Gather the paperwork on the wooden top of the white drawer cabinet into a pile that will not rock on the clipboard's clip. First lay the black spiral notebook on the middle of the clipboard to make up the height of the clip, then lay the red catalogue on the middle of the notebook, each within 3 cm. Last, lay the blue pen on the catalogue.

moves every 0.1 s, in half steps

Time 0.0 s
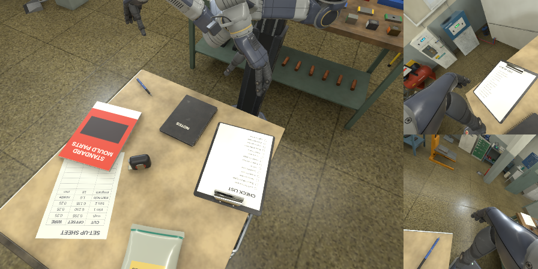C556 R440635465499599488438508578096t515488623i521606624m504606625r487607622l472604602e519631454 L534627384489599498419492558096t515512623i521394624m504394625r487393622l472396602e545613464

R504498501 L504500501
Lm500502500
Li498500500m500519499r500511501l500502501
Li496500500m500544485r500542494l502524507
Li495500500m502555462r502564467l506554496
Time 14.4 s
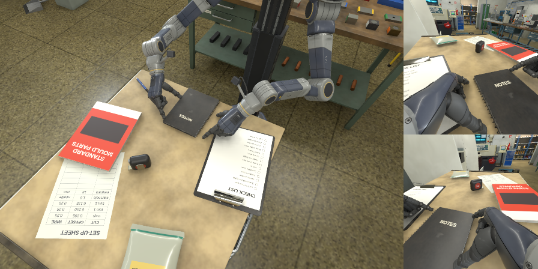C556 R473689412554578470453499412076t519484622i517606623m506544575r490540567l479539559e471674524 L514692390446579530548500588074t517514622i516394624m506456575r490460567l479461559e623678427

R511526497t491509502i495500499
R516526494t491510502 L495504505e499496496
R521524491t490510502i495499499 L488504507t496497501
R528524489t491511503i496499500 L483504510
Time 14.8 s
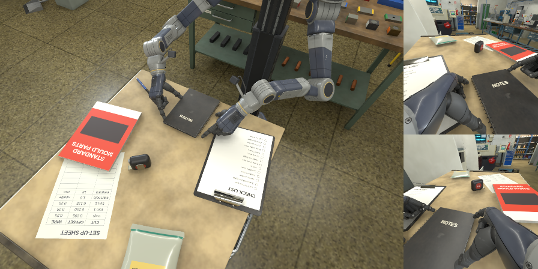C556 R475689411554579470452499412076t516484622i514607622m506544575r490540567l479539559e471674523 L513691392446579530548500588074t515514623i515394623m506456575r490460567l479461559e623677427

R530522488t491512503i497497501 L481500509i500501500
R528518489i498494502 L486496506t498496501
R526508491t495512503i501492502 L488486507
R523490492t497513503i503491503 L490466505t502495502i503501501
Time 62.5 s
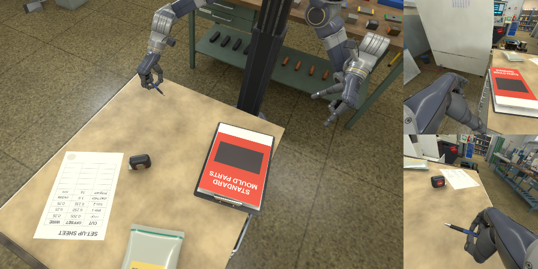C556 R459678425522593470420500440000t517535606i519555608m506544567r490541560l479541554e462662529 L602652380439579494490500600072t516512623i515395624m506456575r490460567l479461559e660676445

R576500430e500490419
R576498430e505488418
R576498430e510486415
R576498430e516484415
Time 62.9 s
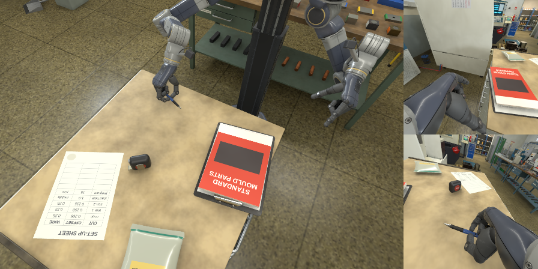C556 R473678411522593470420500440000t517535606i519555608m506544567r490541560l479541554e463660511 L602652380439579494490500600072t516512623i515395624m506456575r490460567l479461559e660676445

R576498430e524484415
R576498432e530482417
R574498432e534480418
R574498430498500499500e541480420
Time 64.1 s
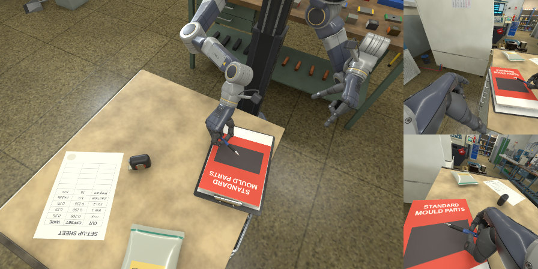C556 R524678362522593470420500440000t518536606i519555608m506544567r490542559l479541554e499643462 L602652380439579494490500600072t516512623i515395624m506456575r490460567l479461559e660676445

R560518442
R548530455498500499500l500501499
R530536473
R512534489
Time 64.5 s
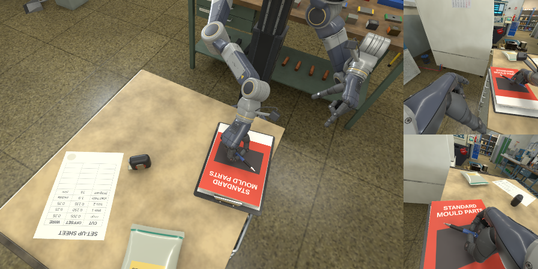C556 R536683350523593471420500440000t518536606i519555608m506545565r490542558l478541553e518639456 L602652380439579494490500600072t516512623i515395624m506456575r490460567l479461559e660676445

R501524498
R497512503t500503498
Rt500502499i500497499m500500501r500500501l501499501
Rm500499502r500499502
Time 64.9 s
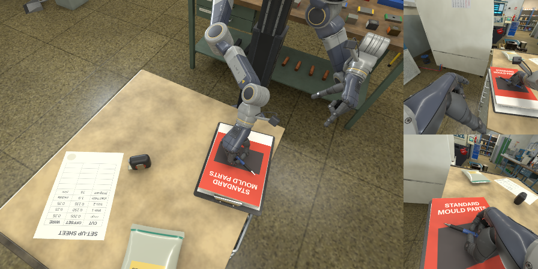C556 R537687349523593470420500440000t518535606i519555608m506545565r490542558l478541552e520640456 L602652380439579494490500600072t516512623i515395624m506456575r490460567l479461559e660676445

Rl501499502
Rm500500502
hold
hold
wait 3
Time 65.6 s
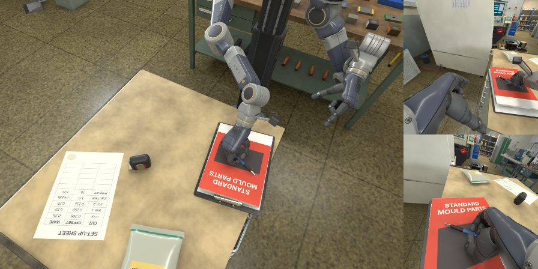C556 R537687349522593470420500440000t518535606i519555608m506544567r490541560l479540554e520640456 L602652380439579494490500600072t516512623i515395624m506456575r490460567l479461559e660676445

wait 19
Rt501502499r500500501
R499498504t500501499i500499499
R499496504t500499500i500501500r500500499
R501494504t500498500i500502500r500500499
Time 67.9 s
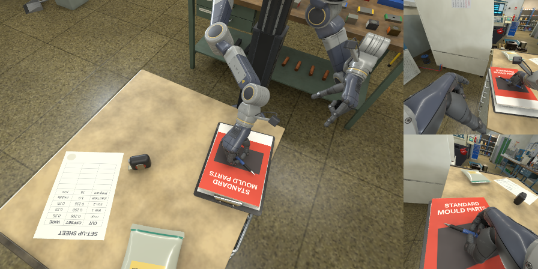C556 R537687349522593470420500440001t518534606i519556608m506544568r490541560l479540554e520640456 L602652380439579494490500600072t516512623i515395624m506456575r490460567l479461559e660676445

R501492504t500497500i500503500
R499488504t500496501i499504500
R498484506t499491500i498511499m500500502r500500502l500500502
R499472512t499485501i498517499r500500503
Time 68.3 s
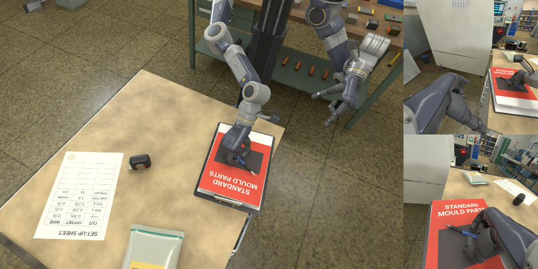C556 R537685349522593470420500440008t518529607i518561608m506544568r490541560l479540555e519639456 L602652380439579494490500600072t516512623i515395624m506456575r490460567l479461559e660676445

R496462520497500497500t498486503i498518501m500500502r500500503l500500503
R496454536493500494500t498490501m500499505
R495452555491500493500t499495501r500500502l500500502e423518522
R492444571488500490500r500500502e415520530
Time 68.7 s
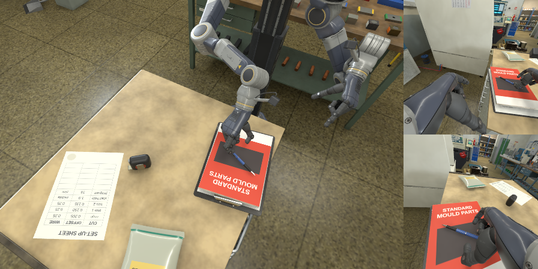C556 R537676356525590465420500440031t516515608i516579609m506543573r490541563l478540558e507642459 L602652380439579494490500600072t516512623i515395624m506456575r490460567l479461559e660676445

R491442581487498488500e417522535
R493440583486498490500r500499501l500499501e429520538
R493440581486500490500r500499501e442518535
R495450567488500490500
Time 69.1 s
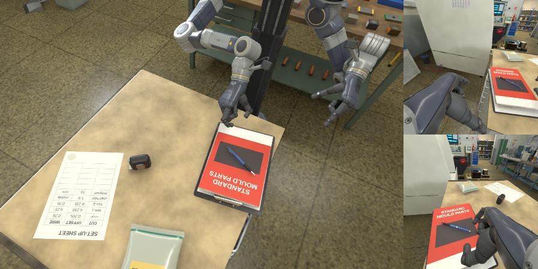C556 R535662373532584456420499440032t516514609i516579609m506543574r490541565l478539559e490646467 L602652380439579494490500600072t516512623i515395624m506456575r490460567l479461559e660676445

R496466549494500492500r500500501
R499480527497498495500l501500500
R499492510
R499498504500500500500
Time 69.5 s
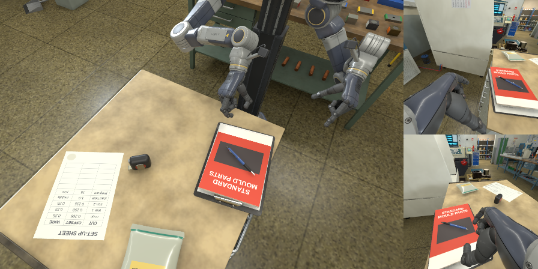C556 R535658379536581453420500440032t516514609i516579609m506543574r490541566l479539559e486648470 L602652380439579494490500600072t516512623i515395624m506456575r490460567l479461559e660676445

hold
hold
hold
hold
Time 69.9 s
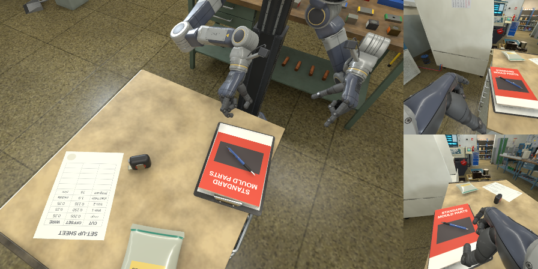C556 R535658379535581453420500440032t516514609i516579609m506543574r490541566l479539559e486648470 L602652380439579494490500600072t516512623i515395624m506456575r490460567l479461559e660676445

hold
hold
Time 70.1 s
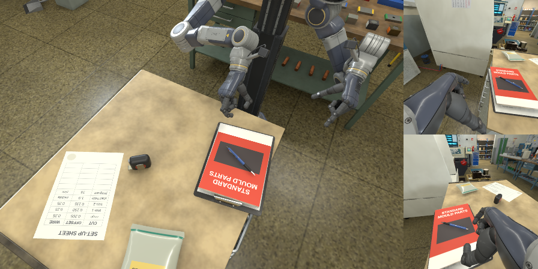C556 R535658379535581453420500440032t516514609i516579609m506543574r490541566l479539559e486648470 L602652380439579494490500600072t516512623i515395624m506456575r490460567l479461559e660676445

hold
hold
hold
hold
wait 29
done
